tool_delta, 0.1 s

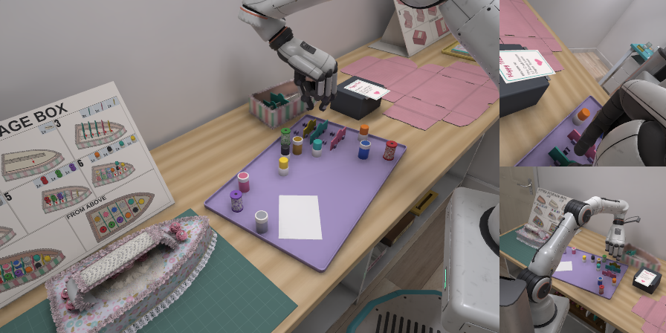R 159 477 839, 8 100 -2, 93 -8 -37, 2, tips 21 49 177, 22 84 179, 9 61 105, -14 57 94, -31 55 84. Base. Camera 570, -3 64 77, 100 5 0

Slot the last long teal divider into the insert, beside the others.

R490508502499498519499t500500500i500500499m500500500r500500500l501500499
